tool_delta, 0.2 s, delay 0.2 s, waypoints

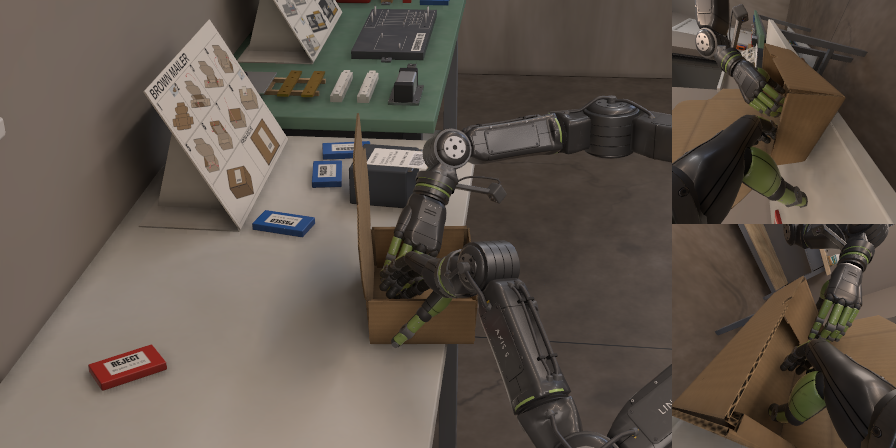R 80 907 1565, -42 91 -2, -5 -4 -100, 55, tips 11 10 124, 18 75 125, 4 84 125, -13 85 122, -27 87 109. L 61 868 1397, -66 74 8, -5 7 -100, 95, tips 15 7 124, 21 -104 125, 4 -101 125, -13 -101 122, -28 -101 104. Base. Camera 1724, -2 45 89, 100 4 0

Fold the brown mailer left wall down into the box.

R510501514502502497504t504501501i503508501m500500500r500500500 L500494502500500499470t500479500i500500500m500520500r500519500l501514505 B500500500
